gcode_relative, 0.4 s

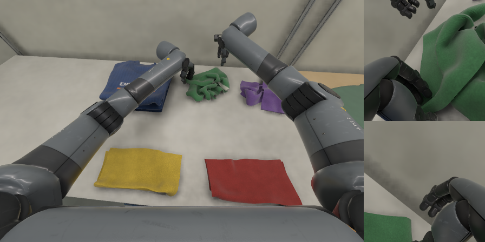R 800 -211 913, 4 0 -100, 100 -4 4, 52, tips 17 13 123, 27 81 124, 6 81 124, -16 81 121. L 731 -29 838, 4 -3 -100, -77 63 -5, 23, tips 16 -25 124, 25 -64 125, 6 -64 124, -14 -59 122. Base. Head 0 55. Camera 121 0 1312, 57 0 -82, 0 -100 0

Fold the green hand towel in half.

T1 G91 G1 X0.0 Y0.0 Z0.0 A0.0 B0.0 C0.0 S52.2
T2 G91 G1 X0.3 Y-0.4 Z-0.9 A0.0 B0.0 C0.0 S5.0
T2 M100 (thumb) 0.1 -6.7 0.1
T2 M100 (index) -0.6 8.4 -0.5
T2 M100 (middle) 0.0 6.7 0.7
T2 M100 (ring) 0.5 5.6 -0.1
